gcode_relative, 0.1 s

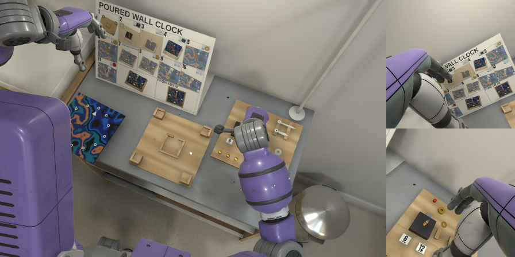R 546 -298 160, -1 0 -100, 99 -13 -1, 71, tips 15 4 124, 24 90 126, 6 91 125, -10 40 66. L 507 108 449, -1 -7 -100, -100 4 1, 83, tips 15 0 126, 21 -96 127, 4 -100 126, -12 -100 122. Base. Camera 152 -238 1033, 37 11 -92, 28 -96 0

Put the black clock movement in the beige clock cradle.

T1 G91 G1 X12.7 Y2.1 Z-17.3 A0.0 B0.0 C0.0 S72.7
T2 G91 G1 X-1.8 Y13.5 Z-18.1 A-0.5 B-0.1 C-0.4 S89.4
